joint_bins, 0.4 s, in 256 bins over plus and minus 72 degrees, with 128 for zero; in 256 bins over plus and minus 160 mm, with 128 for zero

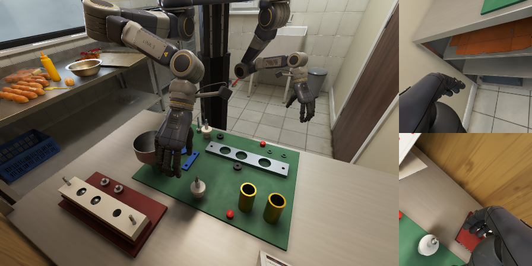R joints 51 99 -107 91 60 -67 88, 569 -317 967, 0 0 -100, 80 -59 0, 64, tips 15 8 125, 21 86 126, 4 87 125, -12 87 122, -27 89 109. L joints 18 -23 10 130 18 -78 -25, 302 269 833, -9 0 -100, -100 0 9, 96, tips 15 12 123, 21 -106 124, 4 -106 125, -13 -107 122, -28 -104 102. Torso joints 591. Base. Camera 898 -341 1321, -76 17 -63, 26 96 -6

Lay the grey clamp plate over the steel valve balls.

110 131 131 143 130 105 157 171 128 128 128 128 128 128 128 128 128 128 128 128 128 128 128 128 128 128 128 128 128 128 255 128 128 128 128 128 128 128 128 128 128 128 128 128 128 128 127 128 128 128
